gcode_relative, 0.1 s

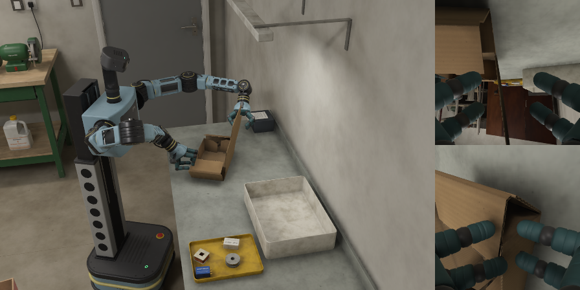R 429 -71 63, 63 11 -77, -77 -2 -64, 18, tips 19 -18 108, 19 16 109, -19 15 108, -19 -8 101. L 608 185 137, 2 -77 -64, 100 2 1, 48, tips 19 32 116, 19 -32 116, -19 -33 116, -19 32 116. Base. Camera 903 -1667 1222, -18 83 -53, 98 20 -2

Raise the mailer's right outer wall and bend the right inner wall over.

T1 G91 G1 X0.0 Y0.0 Z0.0 A0.0 B0.0 C0.0 S16.3
